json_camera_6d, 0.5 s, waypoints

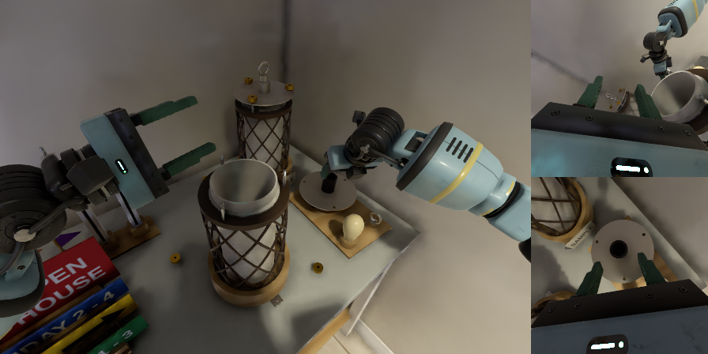R 186 -11 667, -9 33 94, 99 -9 12, 62. L -95 -69 357, 77 -48 42, 28 84 46, 58. Base. Head -12 41. Camera 1356, 0 -75 -66
{"right": {"position": [0.186, -0.011, 0.667], "rotation": [-0.121, -0.939, 0.322, 0.989, -0.085, 0.122], "gripper": 0.062}, "left": {"position": [-0.095, -0.069, 0.357], "rotation": [0.578, 0.241, -0.780, 0.275, 0.842, 0.464], "gripper": 0.058}, "base": [0.000, 0.000, 0.000], "head": [-0.216, 0.717]}

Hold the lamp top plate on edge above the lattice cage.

{"right": {"position": [0.182, -0.010, 0.670], "rotation": [-0.119, -0.940, 0.320, 0.989, -0.085, 0.118], "gripper": 0.062}, "left": {"position": [-0.094, -0.069, 0.356], "rotation": [0.576, 0.238, -0.783, 0.280, 0.842, 0.461], "gripper": 0.058}, "base": [0.000, 0.001, -0.001], "head": [-0.216, 0.717]}
